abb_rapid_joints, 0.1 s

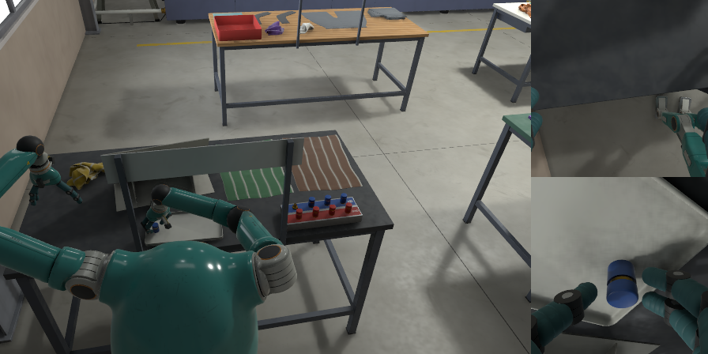R joints 82 1 -60 66 52 -77 -56, 487 206 36, 28 26 -92, -67 74 1, 37, tips 0 -27 145, 12 27 147, -12 27 147. L joints 12 111 10 100 -70 91 -74, 373 485 266, 13 0 -99, 0 -100 0, 126, tips 0 75 145, 12 -74 147, -12 -74 147. Torso joints 480. Base. Camera -686 -185 1214, 78 -2 -62, -1 -100 3
T_ROB_R: MoveAbsJ [82.0,0.9,-60.3,65.6,51.9,-77.0,-56.0], vmax, fine, tool0;
T_ROB_R: g_MoveTo 36.9;
T_ROB_R: Set_thumb [0.0,-27.3,145.3];
T_ROB_R: Set_index [11.5,26.7,147.0];
T_ROB_R: Set_middle [-11.5,26.8,147.0];
T_ROB_L: MoveAbsJ [12.4,110.5,9.6,99.8,-69.5,91.4,-73.6], vmax, fine, tool0;
T_ROB_L: g_MoveTo 126.1;
T_ROB_L: Set_thumb [0.0,75.1,145.5];
T_ROB_L: Set_index [11.5,-74.1,146.5];
T_ROB_L: Set_middle [-11.5,-74.1,146.5];
Set_torso [480.2];
Set_base [0.0,0.0,0.0];

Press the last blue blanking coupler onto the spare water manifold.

T_ROB_R: MoveAbsJ [81.8,0.6,-60.5,64.9,51.6,-76.4,-56.2], vmax, fine, tool0;
T_ROB_R: g_MoveTo 37.0;
T_ROB_R: Set_thumb [0.0,-27.3,145.2];
T_ROB_R: Set_index [11.5,26.6,147.1];
T_ROB_R: Set_middle [-11.5,27.3,147.0];
